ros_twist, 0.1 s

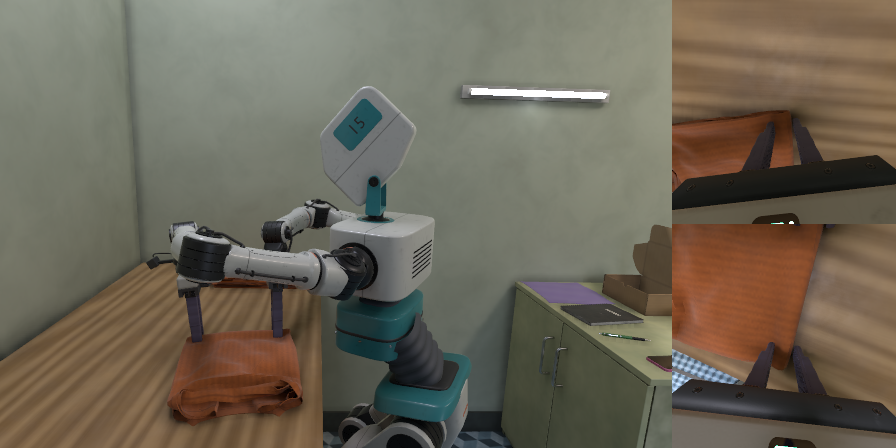R 253 199 24, -14 16 -98, 63 -75 -21, 35. L 414 319 25, -11 -1 -99, 65 -76 -6, 34. Base. Camera -357 1061 518, 45 -87 -19, -89 -46 3

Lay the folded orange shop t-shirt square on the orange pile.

right_twist: {linear: {x: -0.004, y: 0.003, z: -0.015}, angular: {x: 0.00, y: 0.00, z: 0.00}}
right_gripper: {position: 0.035}
left_twist: {linear: {x: 0.000, y: 0.000, z: -0.010}, angular: {x: 0.00, y: 0.00, z: 0.00}}
left_gripper: {position: 0.034}
cmd_vel: {linear: {x: 0.000, y: 0.000}, angular: {z: 0.00}}
